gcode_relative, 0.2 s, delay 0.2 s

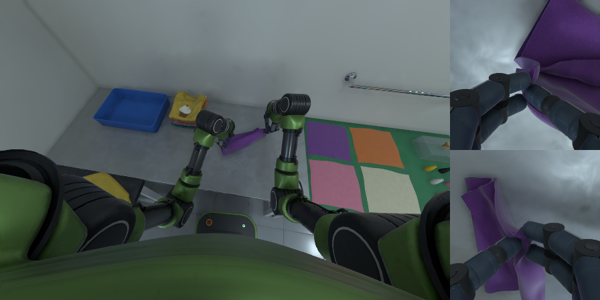R 558 -165 169, -1 0 -100, -91 -42 1, 0, tips 0 -11 146, 12 6 147, -12 6 146. L 478 38 131, 0 0 -100, 73 -69 0, 0, tips 0 9 145, 12 -4 147, -12 -5 147. Base. Head 5 62. Camera 97 6 784, 47 4 -88, 9 -100 0

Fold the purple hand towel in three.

T1 G91 G1 X1.2 Y18.4 Z0.6 A0.0 B0.3 C1.4 S0.0
T2 G91 G1 X-3.4 Y16.2 Z0.0 A-0.1 B0.0 C1.1 S0.0
M100 (base) 0.9 -6.7 -1.2
